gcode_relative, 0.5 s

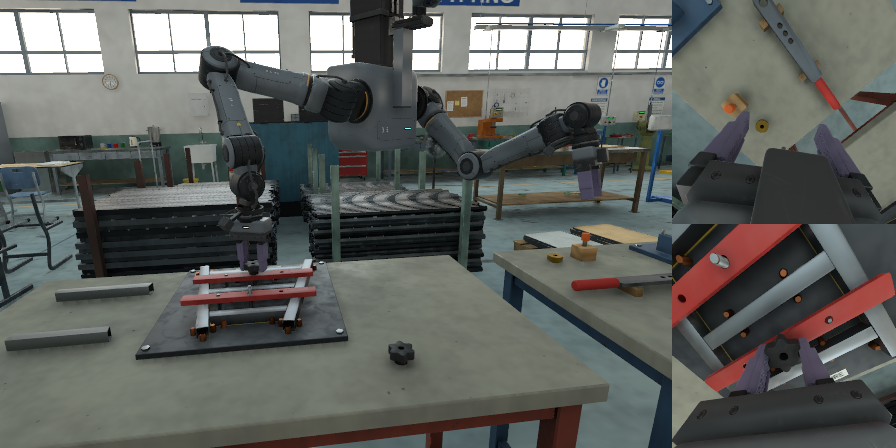R 62 -597 59, 0 0 -100, -88 -47 0, 42. L 658 77 208, 24 -7 -97, -1 -100 7, 94. Base. Camera 858 -1142 409, -66 71 -25, 74 68 -2

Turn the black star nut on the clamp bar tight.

T1 G91 G1 X0.3 Y0.1 Z-0.2 A-0.2 B-0.3 C-58.3 S32.0
